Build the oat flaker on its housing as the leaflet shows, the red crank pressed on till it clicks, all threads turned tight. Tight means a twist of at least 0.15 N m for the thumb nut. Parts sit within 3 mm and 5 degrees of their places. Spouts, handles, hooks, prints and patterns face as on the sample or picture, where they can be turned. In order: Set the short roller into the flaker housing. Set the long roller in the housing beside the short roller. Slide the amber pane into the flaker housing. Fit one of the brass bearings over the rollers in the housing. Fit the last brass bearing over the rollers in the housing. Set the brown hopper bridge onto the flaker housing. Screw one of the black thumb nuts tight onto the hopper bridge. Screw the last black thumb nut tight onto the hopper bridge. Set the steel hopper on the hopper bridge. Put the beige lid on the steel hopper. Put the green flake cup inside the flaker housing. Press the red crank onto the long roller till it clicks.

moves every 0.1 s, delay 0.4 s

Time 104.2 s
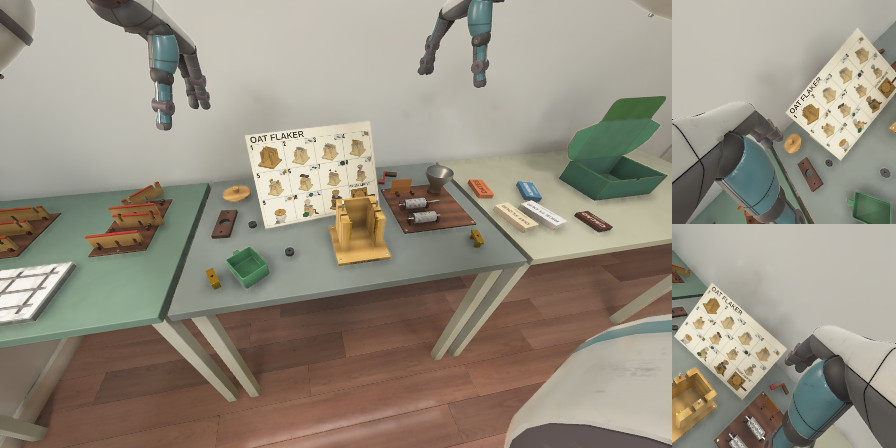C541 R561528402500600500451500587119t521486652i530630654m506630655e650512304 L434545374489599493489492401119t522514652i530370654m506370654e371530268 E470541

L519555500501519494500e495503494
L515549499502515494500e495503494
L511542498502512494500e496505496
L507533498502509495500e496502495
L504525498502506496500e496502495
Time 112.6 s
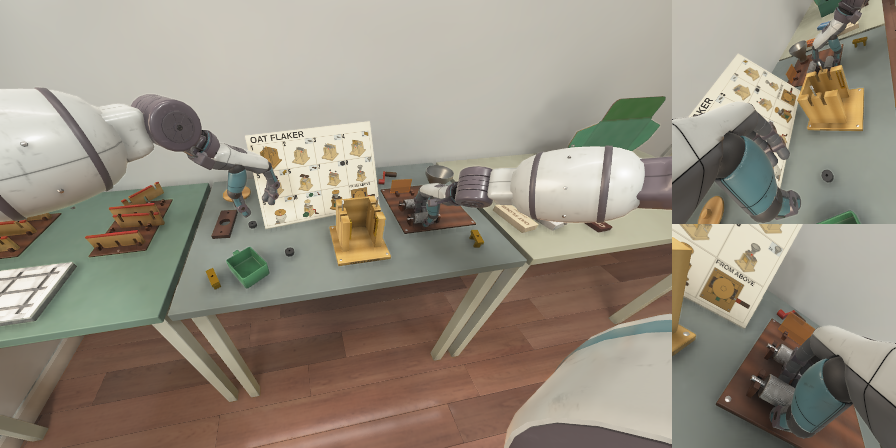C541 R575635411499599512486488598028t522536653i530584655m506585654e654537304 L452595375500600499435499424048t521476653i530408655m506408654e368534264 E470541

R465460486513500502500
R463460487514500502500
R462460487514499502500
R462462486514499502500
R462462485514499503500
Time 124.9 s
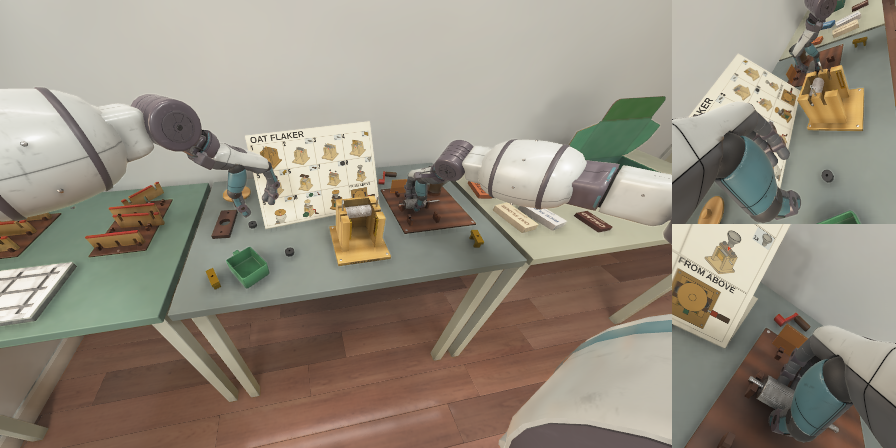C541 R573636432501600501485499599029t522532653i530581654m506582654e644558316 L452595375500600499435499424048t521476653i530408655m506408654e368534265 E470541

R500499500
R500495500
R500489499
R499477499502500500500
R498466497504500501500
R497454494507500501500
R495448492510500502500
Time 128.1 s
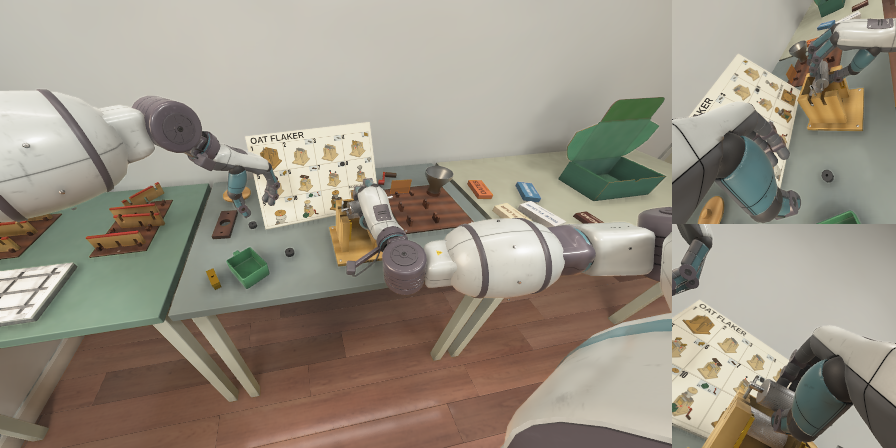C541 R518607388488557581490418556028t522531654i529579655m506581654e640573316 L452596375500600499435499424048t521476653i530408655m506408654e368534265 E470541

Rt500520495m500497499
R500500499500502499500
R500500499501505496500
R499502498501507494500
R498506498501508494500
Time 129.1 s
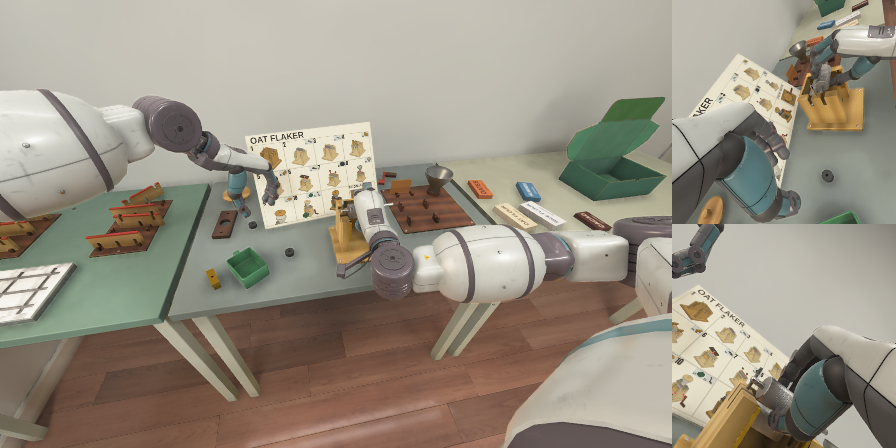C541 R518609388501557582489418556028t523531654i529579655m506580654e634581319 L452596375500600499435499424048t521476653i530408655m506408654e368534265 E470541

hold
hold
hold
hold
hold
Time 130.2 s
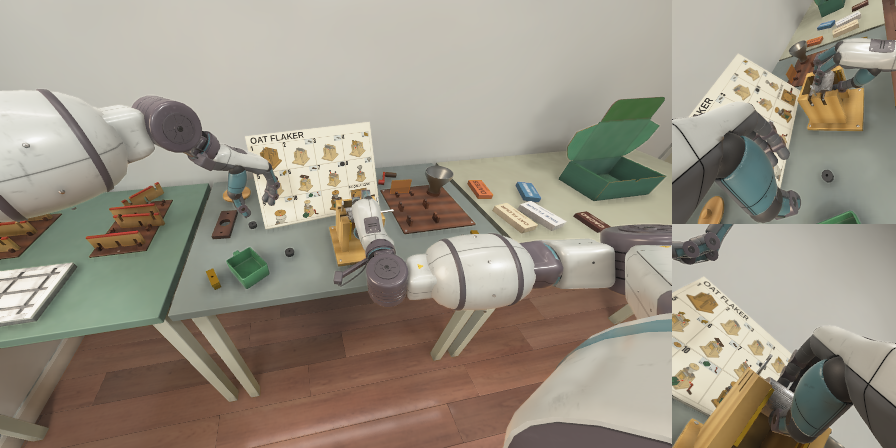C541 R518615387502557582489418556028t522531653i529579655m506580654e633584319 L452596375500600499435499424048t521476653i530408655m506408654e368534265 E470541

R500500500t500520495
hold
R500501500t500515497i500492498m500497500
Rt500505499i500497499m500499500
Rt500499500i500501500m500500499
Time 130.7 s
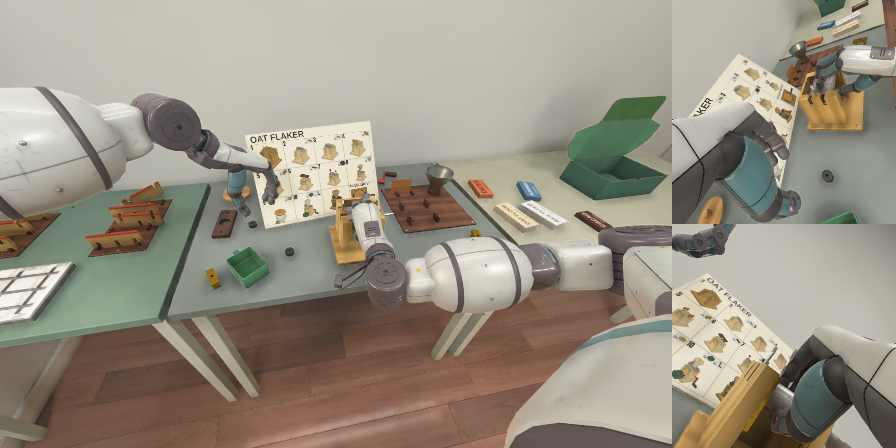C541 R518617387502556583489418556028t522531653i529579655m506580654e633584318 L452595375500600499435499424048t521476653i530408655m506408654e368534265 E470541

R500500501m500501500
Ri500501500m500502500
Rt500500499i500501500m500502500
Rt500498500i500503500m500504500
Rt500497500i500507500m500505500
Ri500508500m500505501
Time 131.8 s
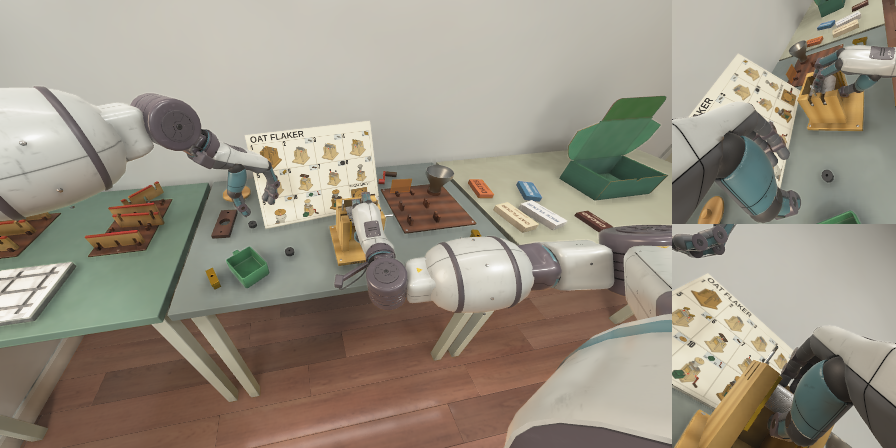C541 R519617387502557582489418556042t522525653i529588655m506587654e633584318 L452595375500600499435499424048t521476653i530408655m506408654e368534265 E470541

R500487488
R500482487
R500479489
R500482492
R500488495
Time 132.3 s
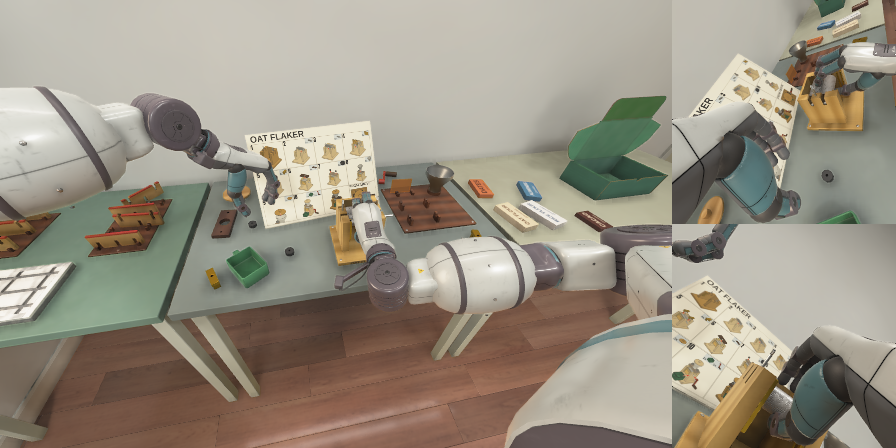C541 R518614384502557582489418556041t522527653i530588655m506588654e634583318 L452595375500600499435499424048t521476653i530408655m506408654e368534265 E470541

R500494498
hold
hold
R502492504498500500500t500501500i500497500m500498500e501490503
R504481508495500500500t500505500i500495500m500496500
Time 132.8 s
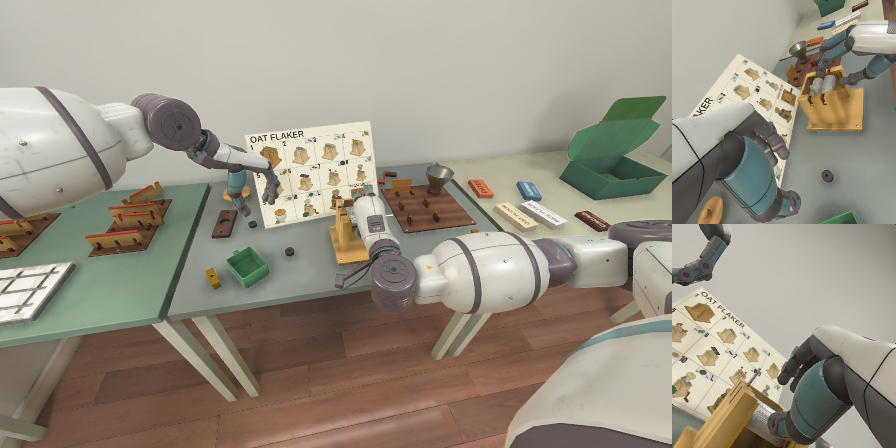C541 R518606380502557582489418556041t522527653i530589655m506588654e635580318 L452595375500600499435499424048t521476653i530408655m506408654e368534265 E470541

R508466515491501500500m500496500
R511459520488501500500t499500500i500499500m500499500
R515461526486500500500t500504499i500496499m500498499
R518471531485499500500t500501500i500499500m500499500
R522489538485500500500t500502500i500498500
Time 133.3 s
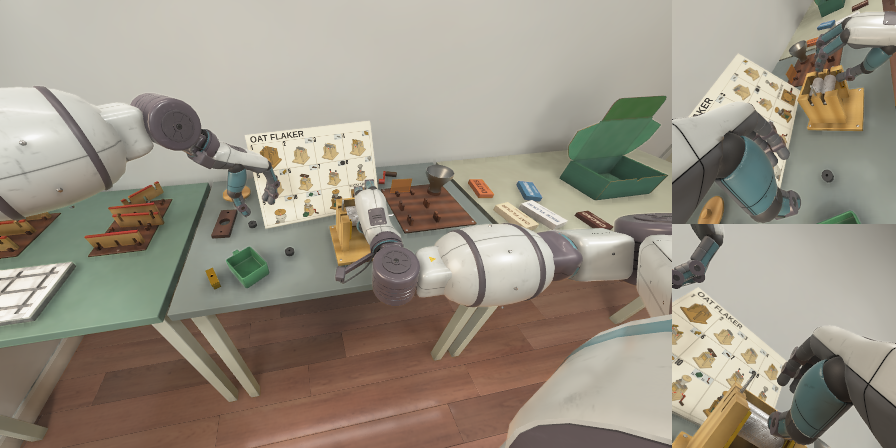C541 R520601382502561579489421560035t522530653i530585655m506585654e637573319 L452595375500600499435499424048t521476653i530408655m506408654e368534264 E470541

R525505544485500501500t500508499i500495499m500497500
R527515548485500501500t499500500i500501500m500501500
R528518550485500500500m500501500
R529519550485500500500t500496501e502492499
R529519549486500500500e499496502
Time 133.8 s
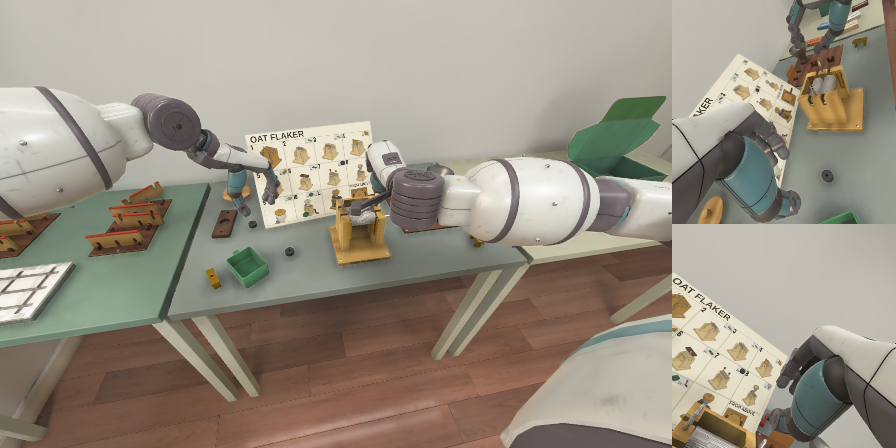C541 R529587398503579561490439579029t522533653i530582655m506583654e644556317 L452595375500600499435499424048t521476653i530408655m506408654e368534265 E470541

R528520549486500501500e493503507
R528522550485500500500e489510511
R528521551485501500500
R528522550486501500500
R528522549486500500500
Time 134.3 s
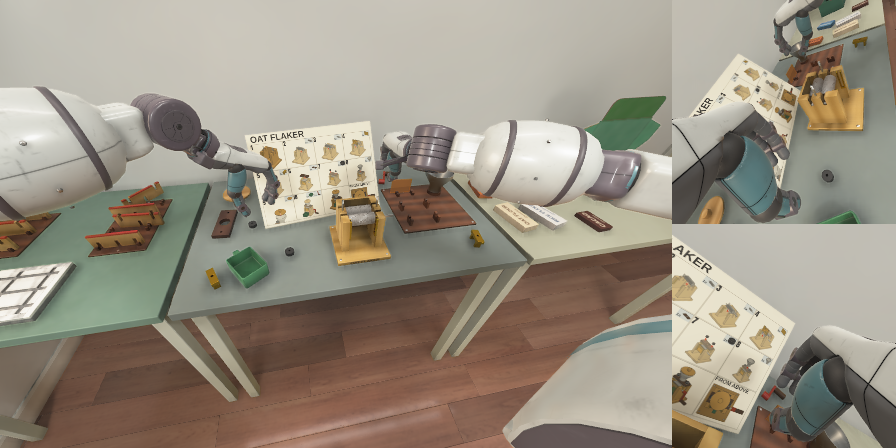C541 R544597423502593537491463592030t521532653i530583655m506583654e644554317 L452595375500600499435499424048t521476653i530408655m506408654e368534265 E470541

R527522547487500500500
R522524539489500500500
R516526528492501499500
R509523515 L500500500500500499500
R504517506499500499500
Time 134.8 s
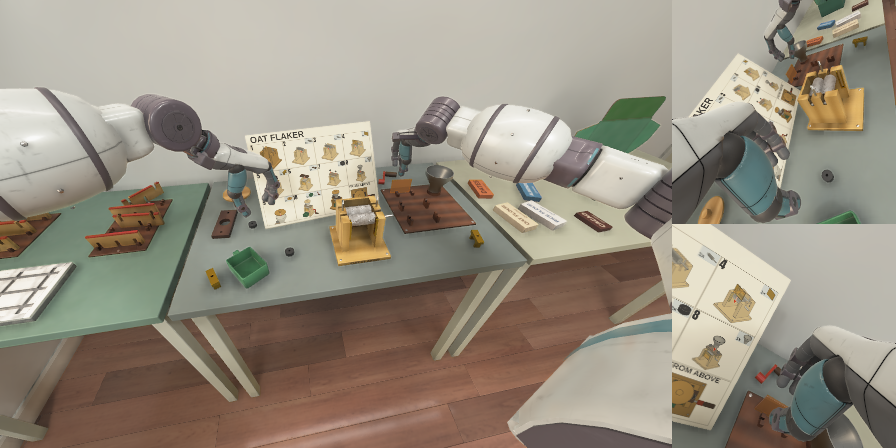C541 R560607447500599510492490599030t521532653i530583655m506583654e633562327 L452595375500600499435499424048t521476653i530408655m506408654e368534265 E470541

R502510501
hold
hold
hold
hold
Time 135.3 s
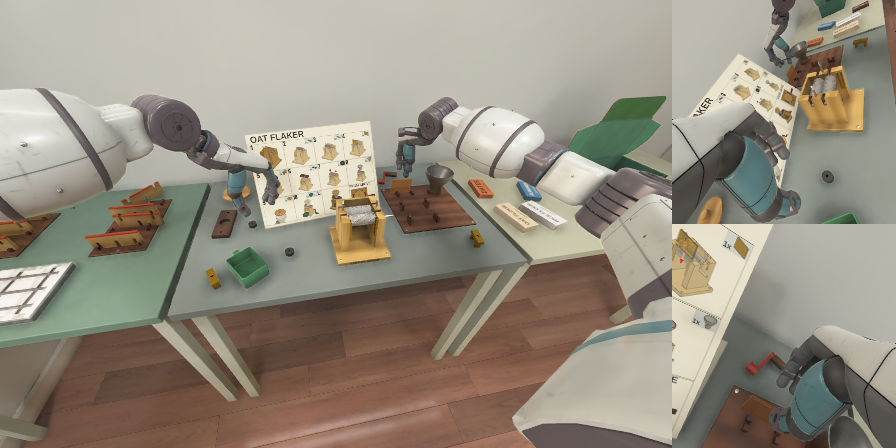C541 R566617457500600500492500600030t521532653i530583655m506583654e626567332 L452595375501600499435500424048t521476653i530408655m506408654e368534264 E470541

R499504500t500503500i500498500m500499500
R499509500t500506500i500495500m500495500
R499515500t500506500e500501500
R499518500t500505500i500495500m500495500 L500500500
R500517500t500504500i500495500m500495500
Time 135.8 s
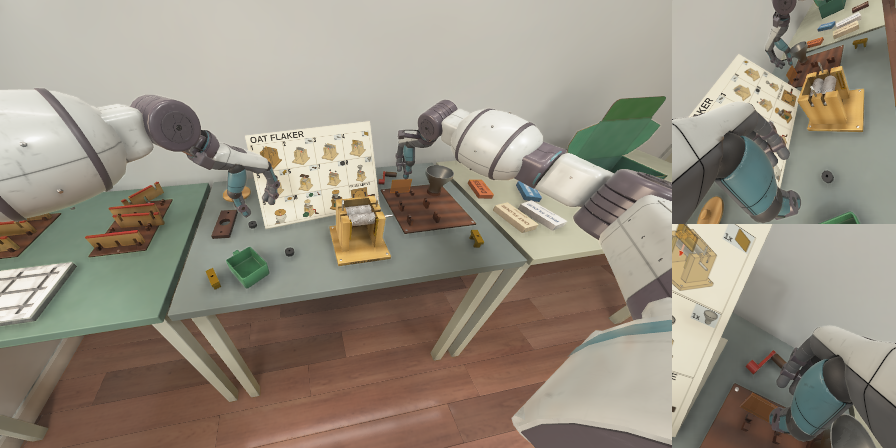C541 R566618457500600500492500600030t521533653i530583655m506583654e626568332 L452595375501600499435500424048t521476653i530408655m506408654e368534265 E470541

R500513500500499500500t500504500i500495500m500495500
R500507499t500505500i500495500m500495500
R500503499t500505500i500495500m500495500
Rt500505500i500495500m500495500
Rt500505500i500494500m500495500
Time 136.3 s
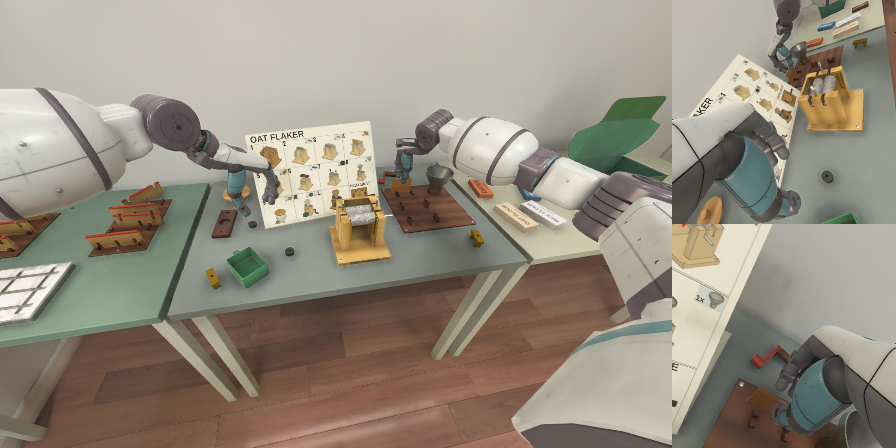C541 R566625457500600500492500600015t522540653i530575655m506576654e625569332 L452595375501600499435500424048t521476653i530408655m506408654e368534264 E470541

Rt500505500i500494500m500495500
Rt500503499i500498499m500499499
Rt500508497i499496498m500499499
Rt501512495i499494497m500498498
Rt501512496i499492497m501496498
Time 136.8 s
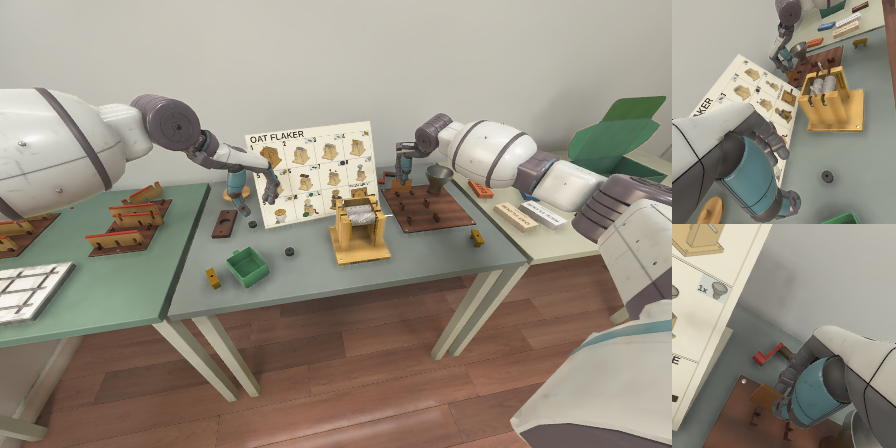C541 R566627457500600500492500600002t522546654i530568655m506569655e626569331 L452595375501600499435500424048t521476653i530408655m506408654e368534264 E470541

R500496500t501512496m501495498
R500490500i500492497
R500481499
R499474495
R498467488
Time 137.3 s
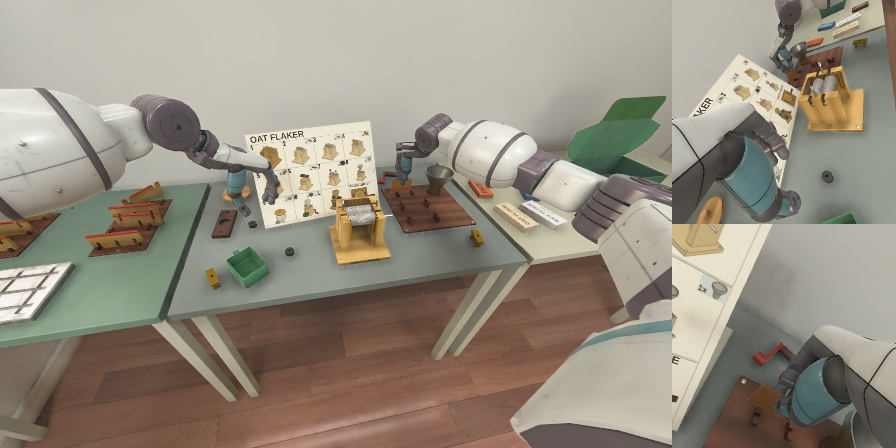C541 R566627457500600500492500600000t522548653i529568655m506569654e626569331 L452595375501600499435500424048t521476653i530408655m506408654e368534264 E470541

R498463479
R498460471500499500500
R497460465
R495461462499499500500
R492463462499499500500
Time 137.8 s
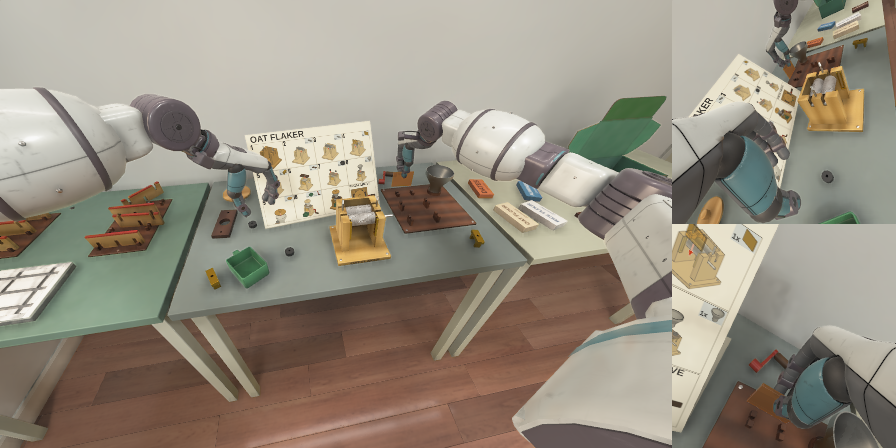C541 R565614453500600501492500600000t522548653i530568655m506568655e630564329 L452595375501600499435500424048t521476653i530408655m506408654e368534264 E470541

R485469462499499500500
R478478460499498500500e510485492
R471485459
R467489458
R464492458499499500500
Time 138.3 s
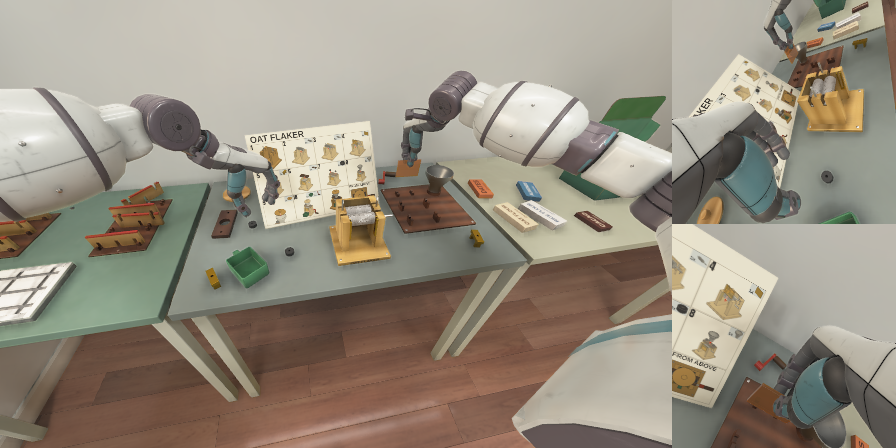C541 R561594435501600501490499599000t522547653i530568655m506568654e640554322 L452595375501600499435500424048t521476653i530408655m506408654e368534265 E470541

R464493458
R464492458499498500500
R465492458
R465494458
R466499459499499500500
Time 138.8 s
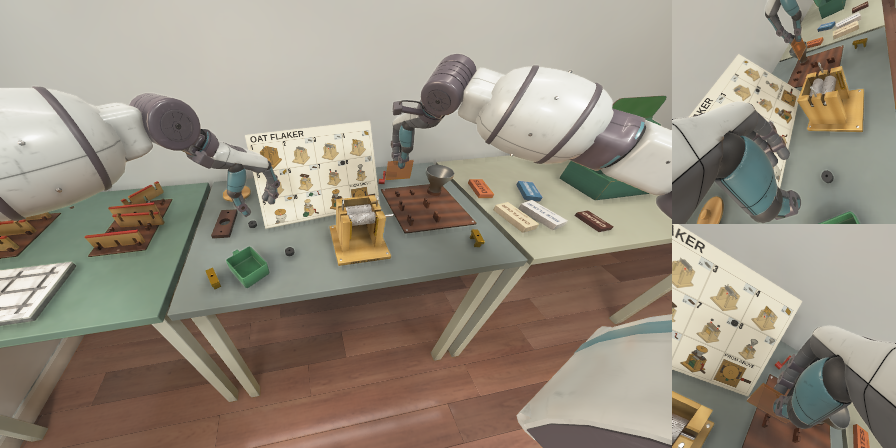C541 R545586413501600501488499599000t522547653i530568655m506568655e641552321 L452595375501600499435500424048t521476653i530408655m506408654e368534264 E470541

R470507461e488507510
R475516465499499500500
R483521475499499500500
R490524484
R496518493
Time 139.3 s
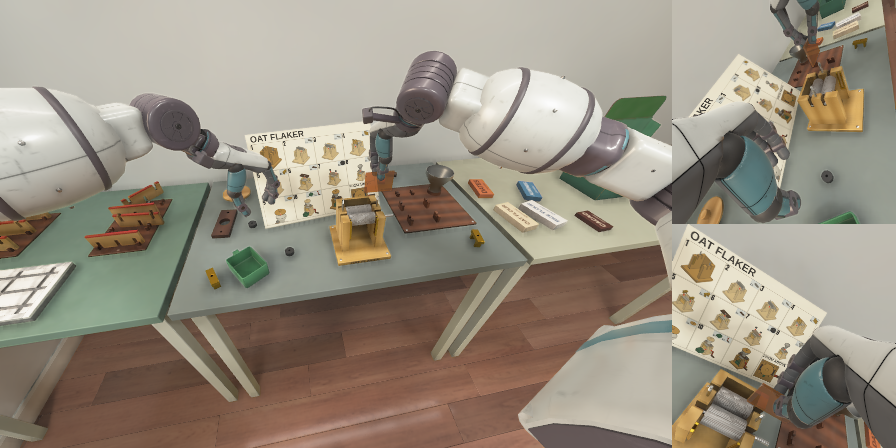C541 R526584391501600501486499599000t522548653i530568655m506568655e635556326 L452595375501600499435500424048t521476653i530408655m506408654e368534264 E470541

R499512498
R500505500
hold
R500500500
hold
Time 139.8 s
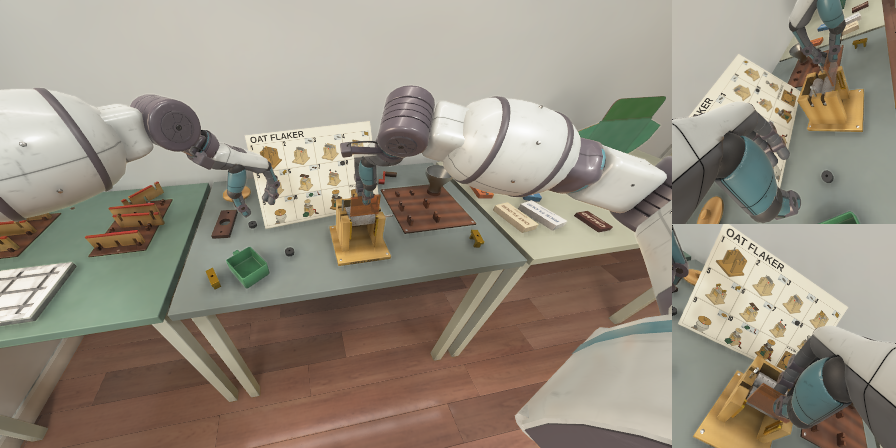C541 R519595382501600500485500599000t522548653i530568655m506568655e634560327 L452595375501600499435500424048t521476653i530408655m506408654e368534264 E470541

hold
R500502500502500500500
R500503499503500500500
R500506498504500500500
R501508498504500500500
R501508499
R500505500t502512497
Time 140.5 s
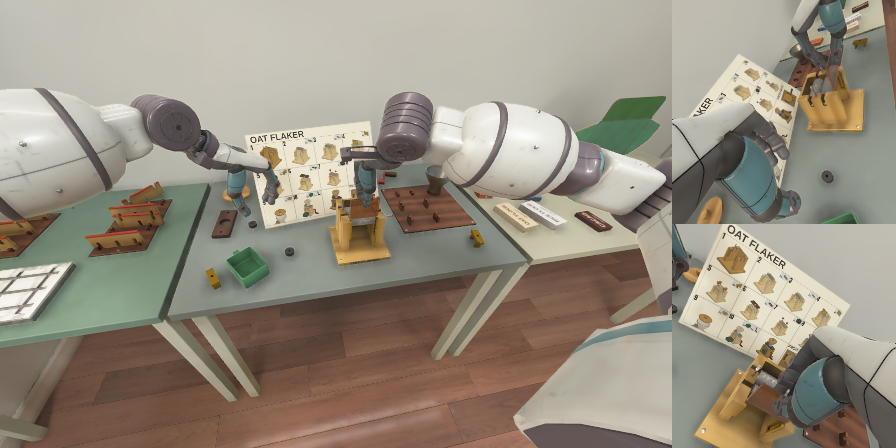C541 R519596382501600502485498599000t522548653i530568655m506568655e634560326 L452595375501600499435500424048t521476653i530408655m506408654e368534264 E470541

hold
hold
hold
R500504500
R500510500
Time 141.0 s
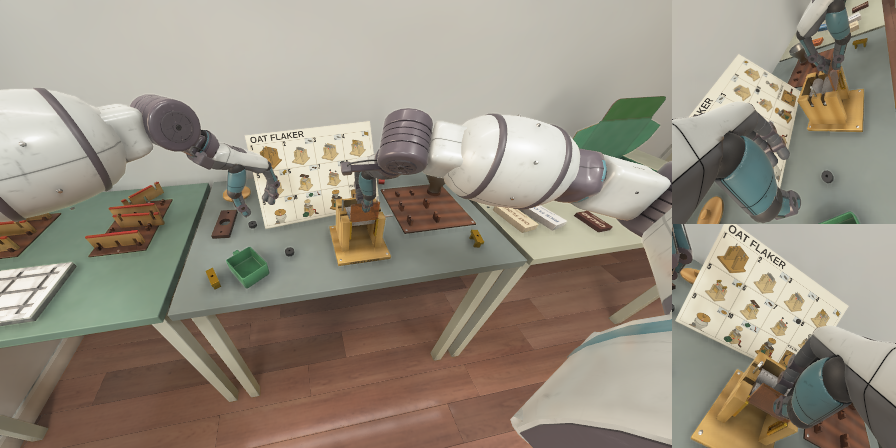C541 R520599381501600506485494599000t522547653i530568655m506568655e635560325 L452595375501600499435500424048t521476653i530408655m506408654e368534264 E470541

R500517500
R500521500
R500522500
R500520500
R500514500
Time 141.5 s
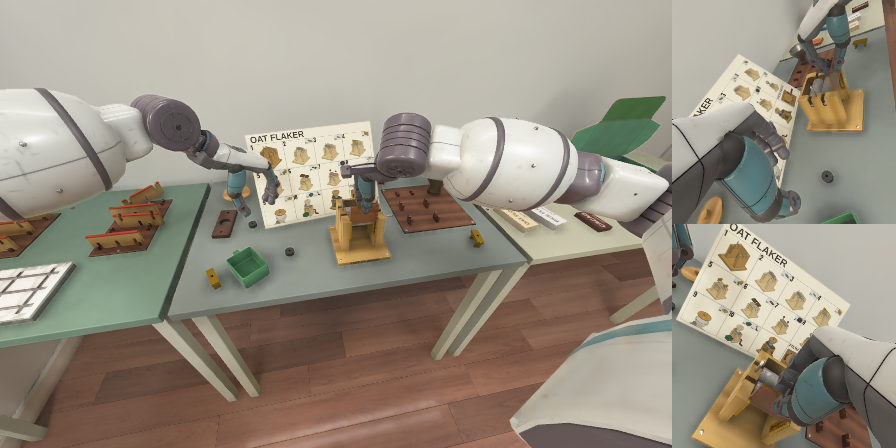C541 R520602381501600506485494599000t522548654i530568655m506568655e635561325 L452595375501600499435500424048t521476653i530408655m506408654e368534265 E470541

R500508500
R500503500
hold
hold
hold
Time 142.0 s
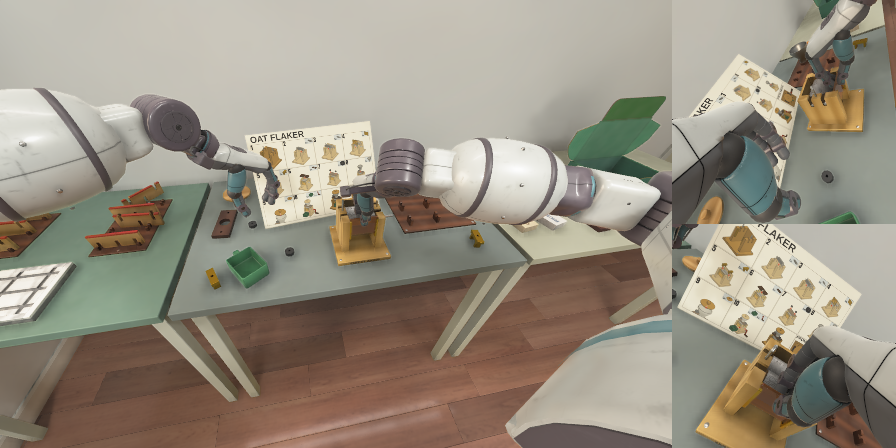C541 R520612381501600506485495599000t522548654i530568655m506568655e636563324 L452595375501600499435500424048t521476653i530408655m506408654e368534264 E470541

Rt501506498i500496499m500498499
Rt500501500i500499500m500500501
Rt500499500i500501500m500501500
hold
Rt500499500i500501500m500502500
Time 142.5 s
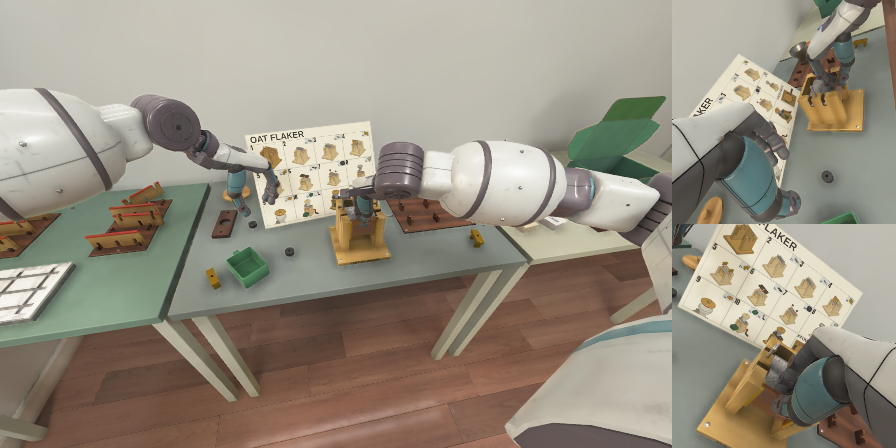C541 R520612381501600506485494599000t522547654i530568655m506568655e636564324 L452595375501600499435500424048t521476653i530408655m506408654e368534265 E470541

R500501501i500502500m500502500
Rt500495500i500506500m500506500
Rt500494499i500508500m500508500
Rt500496499i500509500m500508500
Rm499508501
Rt500501500i500507501m499506502
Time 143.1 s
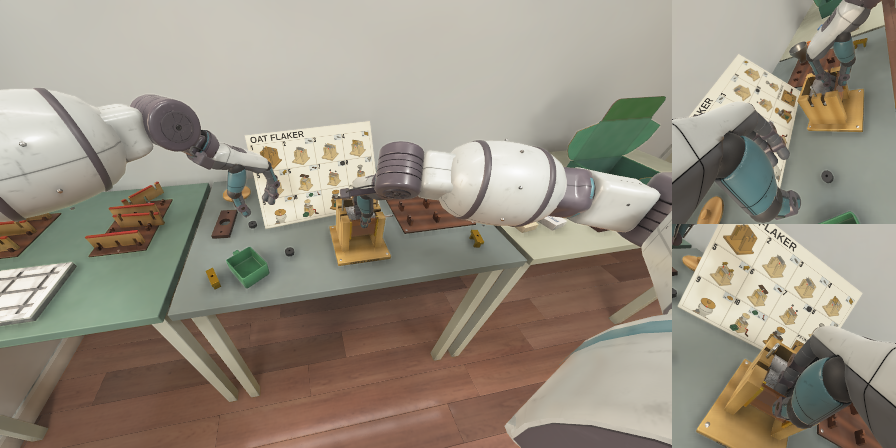C541 R520612381501600506485494599005t522544654i530569654m506570654e636564324 L452595375501600499435500424048t521476653i530408655m506408654e368534265 E470541

Rm499505502
Rm500504502
Ri500505502m500504502
Rm500503503
hold
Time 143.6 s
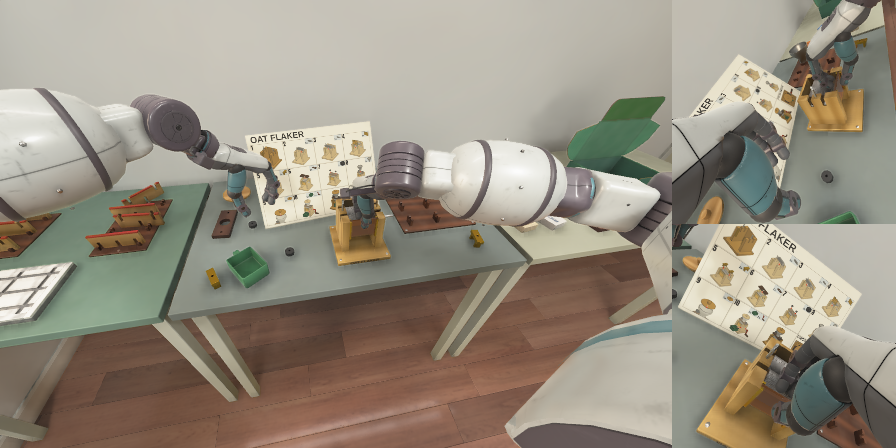C541 R520611381501600506485494599014t522541653i530575653m506576653e636563324 L452595375501600499435500424048t521476653i530408655m506408654e368534265 E470541

R501501502t500494500i500512502m500509502
R501495502t500491500i500517502m500515502
R504487499499499500500t500488500i499521501m500519501
R508478493499496500500t500489500i499522500m500515500
R517473484499491500500i500504499m500502499
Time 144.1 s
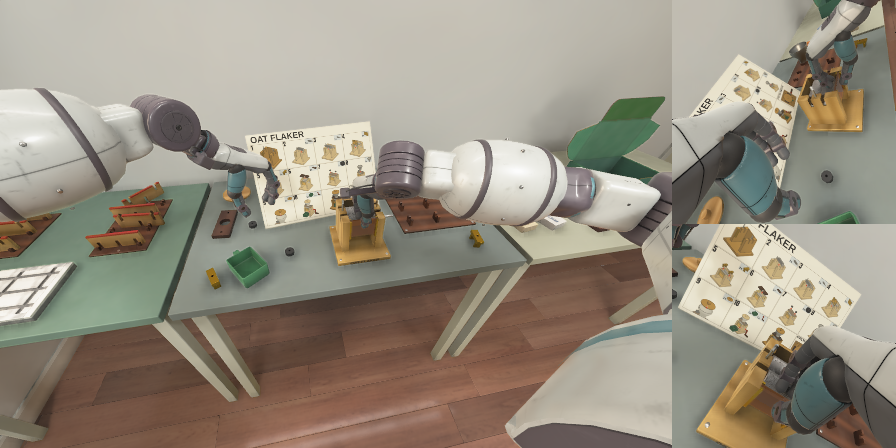C541 R520611381501600506485494599016t522540653i530576654m506577655e636563324 L452595375501600499435500424048t521476653i530408655m506408654e368534265 E470541

R527474474499485500500i501495500m500496499
R535481473499482500500i501492500m500494499
R540491481499481500500
R543501492498480500500e534438443
R547509504498479501500i500499500e524447447
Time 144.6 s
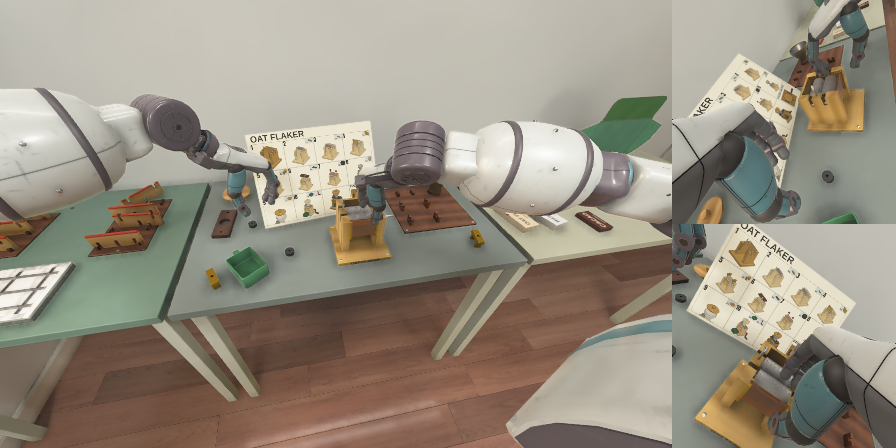C541 R527600375501600505472495596048t521526653i530595655m506593655e646551315 L452595375501600499435500424048t521476653i530408655m506408654e368534264 E470541

R549514512498480501500
R547515513498481501500
R543514512499483500500
R541513513499484500500e504488485
R540513513499485500500e506506488
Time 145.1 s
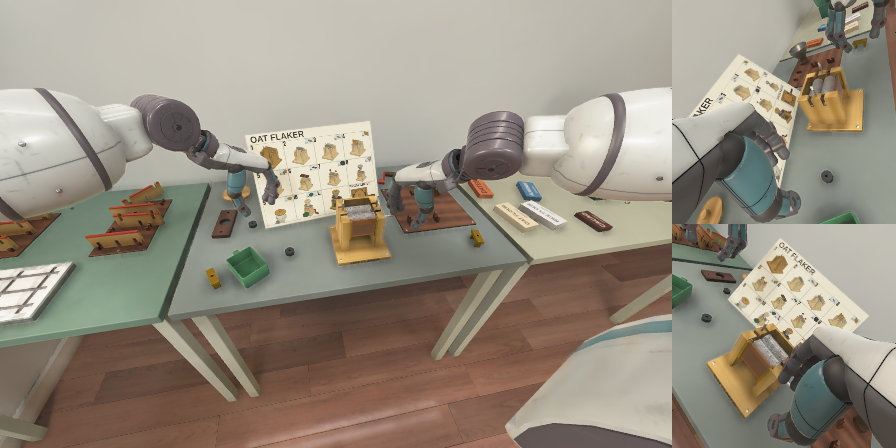C541 R550601372500600504440497580044t522526653i530590655m506590654e660521289 L452595375501600499435500424048t521476653i530408655m506408654e368534264 E470541

R540513513499484500500e507515491
R543515512499483499500e506516494
R546516512499481499500e504516498
R548517513499480499500
R549517515499479499500
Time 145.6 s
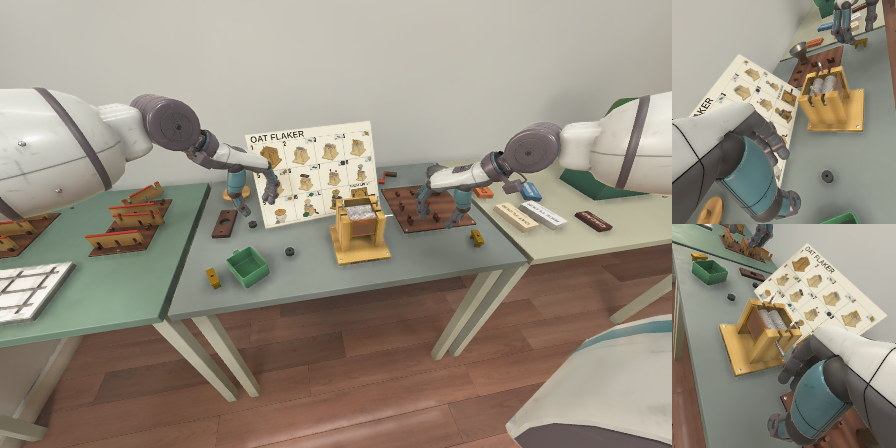C541 R572608378499600502419497559044t522526653i530590655m506590654e663518281 L452595375501600499435500424048t521476653i530408655m506408654e368534264 E470541

R550518515499479499500
R549519514499480499500
R541521511500483498500
R531522509500487498500
R518519505499492498500
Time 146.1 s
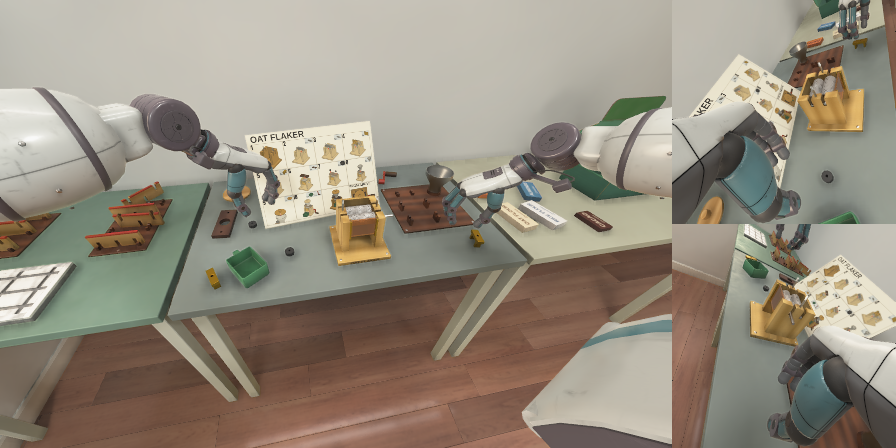C541 R598616384499600501404498526044t522526653i530590655m506590654e664527283 L452595375501600499435500424048t521476653i530408655m506408654e368534264 E470541

R506514502
R501508500
R500503499
hold
hold
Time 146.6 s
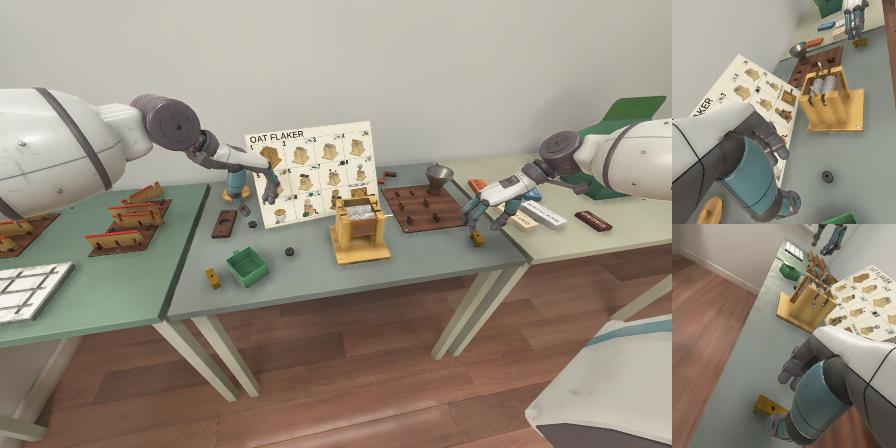C541 R612626388500600500400500507044t522525653i530590655m506590654e661532290 L452595375501600499435500424048t521476653i530408655m506408654e368534264 E470541

R499504501t500501500i500498500m500499500
R499508501t500504500i500495500m500496500
R499514500t500505500i500494500m500495500
R499518500501501500500i500494500m500495500
R499517500t500504500i500494500m500495500
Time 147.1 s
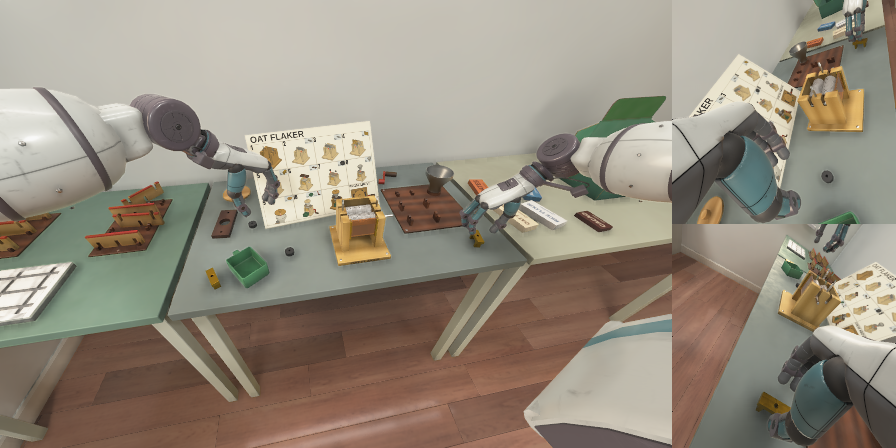C541 R612628388501600500400500507044t521526653i530590655m506590654e661532291 L452595375501600499435500424048t521476653i530408655m506408654e368534265 E470541

R500512500t500504500i500494500m500495500
R500506500t500504500i500494500m500495500
R500502500t500504500i500494500m500495500
Rt500504500i500494500m500495500
R500500500t500505500i500494500m500495500
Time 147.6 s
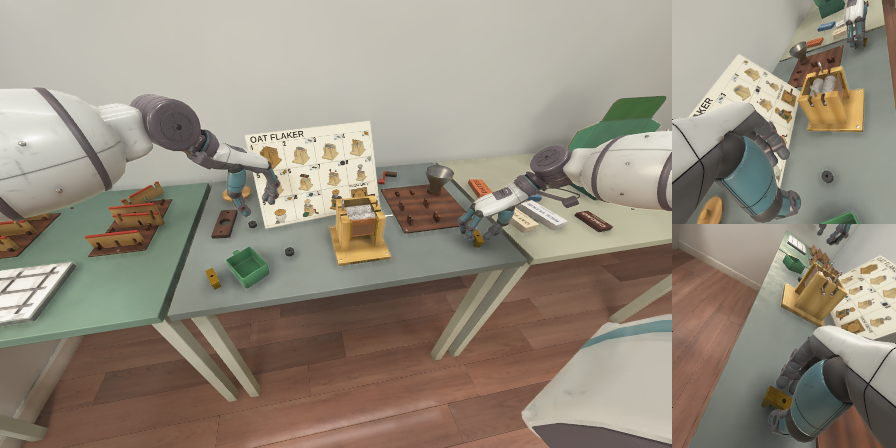C541 R612635388501600501400501508029t522532653i530580655m506582654e660534293 L452595375501600499435500424048t521476653i530408655m506408654e368534264 E470541

Rt500505500i500500499m500495500
Rt499500500i500501499m500495500
Rt500504499i500495499m500499499
Rt500509497i500490498m500499498
Rt501515496i499488497m500498498
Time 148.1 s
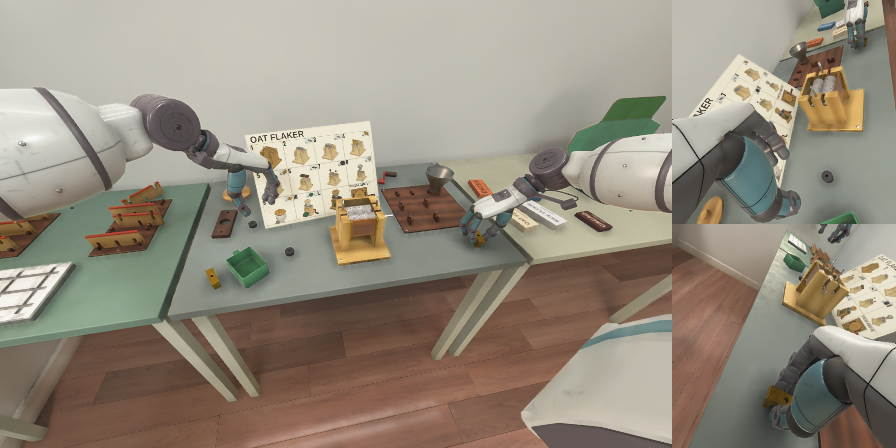C541 R612636388501600501400501508017t522536654i530574655m506575655e660534293 L452595375501600499435500424048t521476653i530408655m506408654e368534264 E470541

R500496500t502516496m500496499
R499491500m500496499
R495483500500499500500
R489477500i500489496
R477474501500498500500
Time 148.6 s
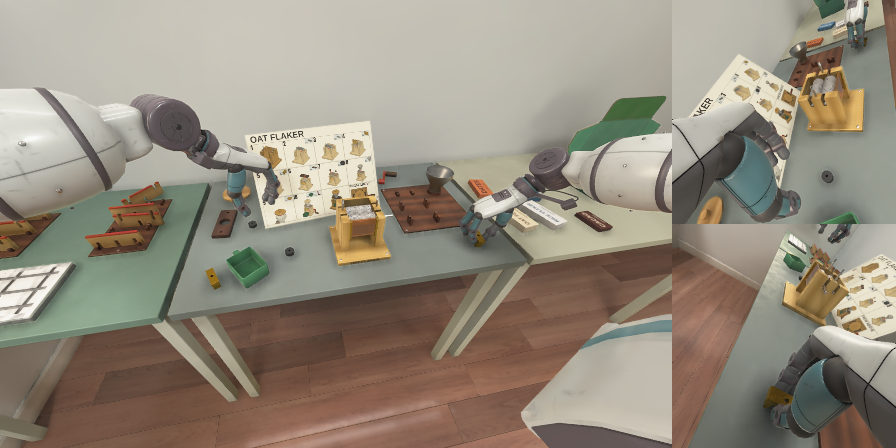C541 R612635388501600501400501508015t521537653i530572655m506574654e660534293 L452595375501600499435500424048t521476653i530408655m506408654e368534264 E470541

R465474502500497500500
R456476503500497500500
R452476504500496500500
R451476503500496500500
R451476503500496500500
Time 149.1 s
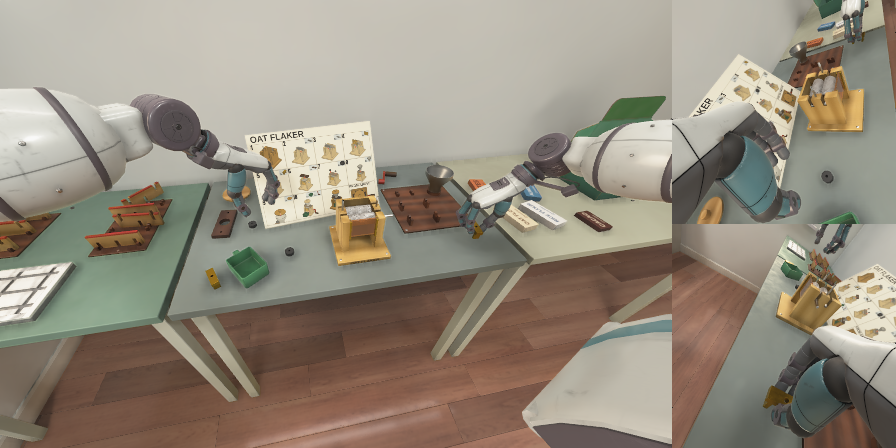C541 R602624389500600501400500505015t521537653i530572655m506574654e660533292 L452595375501600499435500424048t521476653i530408655m506408654e368534265 E470541

R451476503500496501500
R451476503500496501500
R451477503500497500500
R452477503500496500500
R451476503500496501500
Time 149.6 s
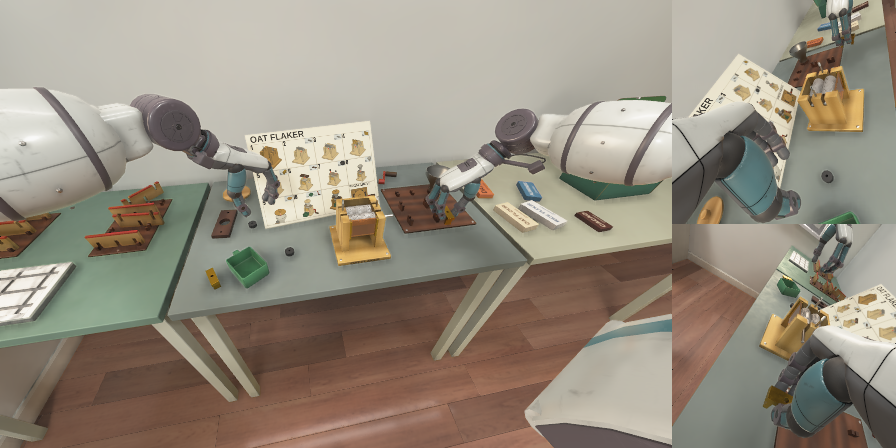C541 R576611391500600501400500498015t521537653i530572655m506574654e656537301 L452595375501600499435500424048t521476653i530408655m506408654e368534265 E470541

R451476503500496501500
R451477503500496500500e476509530
R453478503500497500500e475508528
R458482503500497500500e476506526
R467494502500497500500e480507520
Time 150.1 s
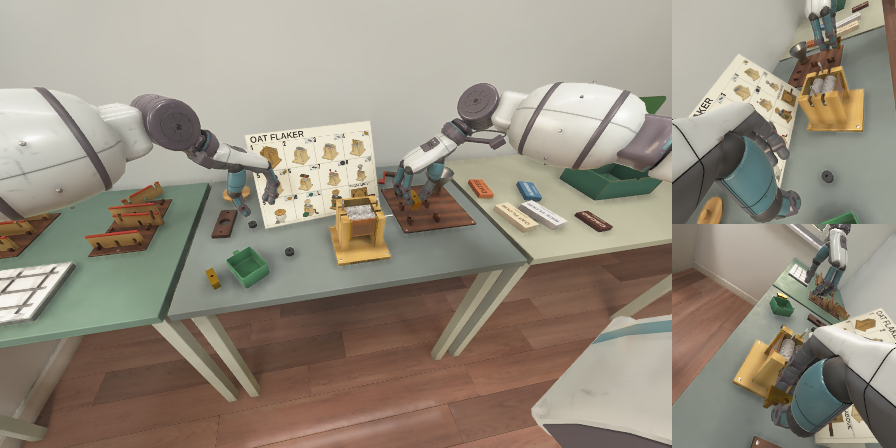C541 R550599393500600501400500490015t521537653i530572655m506574654e647545314 L452595375501600499435500424048t521476653i530408655m506408654e368534264 E470541

R481507501
R491513500
R499515500
R501510500
R500505500
